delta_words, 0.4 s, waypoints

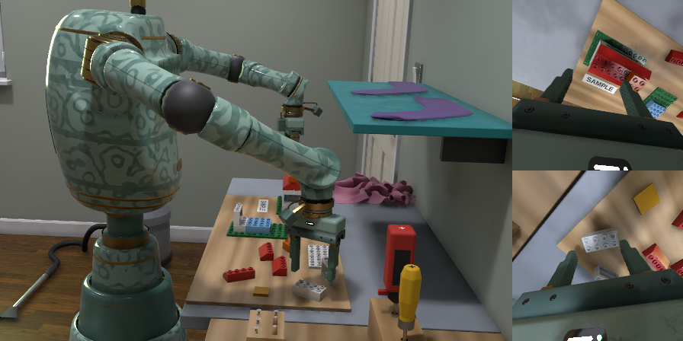R 127 484 1066, 1 100 0, -85 0 53, 70. L 116 392 1693, 0 100 1, 17 1 -98, 78. Base. Camera 551, 1 25 97, 100 -2 0

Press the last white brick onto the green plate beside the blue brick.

R left 5 down 12 away 1 tipaway 0 L right 0 B500500500
